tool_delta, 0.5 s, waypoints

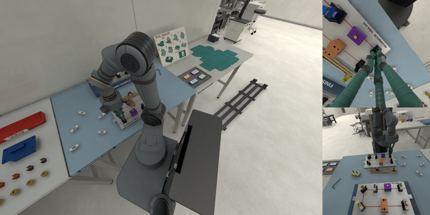R -251 592 352, 0 100 1, 60 1 -80, 10. Base. Camera 664, 0 81 58, 100 0 0

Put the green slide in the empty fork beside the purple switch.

R500500501500500500512
